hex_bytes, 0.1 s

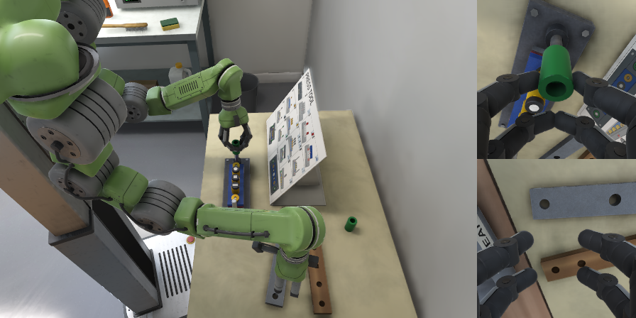R 84 778 265, 0 100 0, 27 0 96, 37, tips 18 -27 147, 18 26 147, -18 26 147, -18 -26 146. L -44 785 706, 7 97 -24, 95 1 32, 21, tips 19 18 147, 18 -19 146, -18 -6 142, -18 4 141. Base. Camera 927, -4 77 64, 100 5 0

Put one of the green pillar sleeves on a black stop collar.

800800800800800800B5A800800800800800800800800800800800800826800890800800800F3B800800800800800800800800800800800800800800800
